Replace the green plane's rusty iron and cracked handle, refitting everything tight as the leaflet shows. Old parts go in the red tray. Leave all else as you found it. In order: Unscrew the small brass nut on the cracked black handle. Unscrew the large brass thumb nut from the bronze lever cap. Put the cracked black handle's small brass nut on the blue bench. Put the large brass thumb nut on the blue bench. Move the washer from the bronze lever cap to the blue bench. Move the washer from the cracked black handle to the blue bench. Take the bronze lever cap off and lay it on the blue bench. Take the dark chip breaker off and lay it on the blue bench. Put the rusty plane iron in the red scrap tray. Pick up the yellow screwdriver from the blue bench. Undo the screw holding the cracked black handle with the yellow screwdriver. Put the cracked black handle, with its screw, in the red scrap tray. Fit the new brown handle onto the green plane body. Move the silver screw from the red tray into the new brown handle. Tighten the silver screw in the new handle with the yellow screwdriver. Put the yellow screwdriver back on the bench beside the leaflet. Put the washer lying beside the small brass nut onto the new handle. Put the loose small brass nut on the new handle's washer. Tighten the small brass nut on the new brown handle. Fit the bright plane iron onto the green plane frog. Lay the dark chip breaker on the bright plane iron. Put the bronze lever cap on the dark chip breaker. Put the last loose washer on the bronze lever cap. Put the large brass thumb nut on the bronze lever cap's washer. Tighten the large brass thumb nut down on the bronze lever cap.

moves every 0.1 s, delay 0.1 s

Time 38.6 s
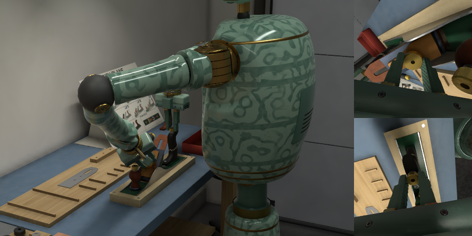C517 R497650689500600499587499451018e537591751 L478666651533569564415551488030e461581556

R502500499501549500500 L502505498513535536508
R501500498501560500500 L502505498516543543500
R501500496500561500500 L502505497516543543500
R501500496500560500500 L502505498516542542500
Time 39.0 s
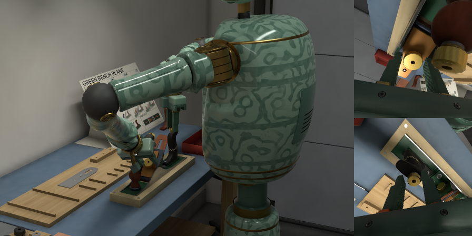C517 R497650689500600500539500408029e535587751 L478666652533570563407513534038e464586552

R502500497500560500500 L502504498517542541500
R502500498500560500500 L502504499517541541500
R502500497500560500500e497498497 L502504498514536536462
R502500497500560500500 L501504498502509511500
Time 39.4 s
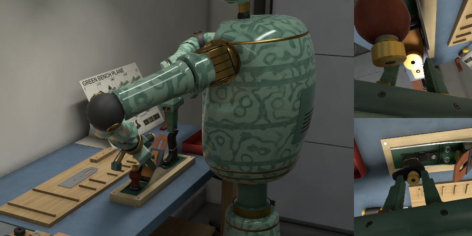C517 R497650689500600500455500411029e534582751 L478666652533570563447458574038e467591549

R502501497500561500500 L501505498490480485500
R501501498500560500500 L501505498483464471500
R502501498500560499500 L502505498481461468500
R502500498500560500500 L502505498481461467500
